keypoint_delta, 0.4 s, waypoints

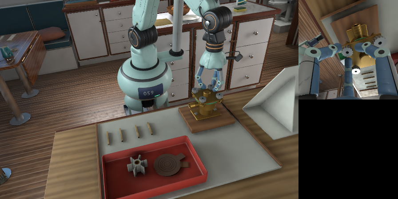R 205 456 733, 0 100 0, -59 0 -81, 32, tips 0 -24 146, 21 12 146, -21 12 147. Base. Camera 593, -5 56 82, 100 8 0

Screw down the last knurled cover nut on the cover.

R500500500497499496502499504t500505500i496498500m505497500 B500500500
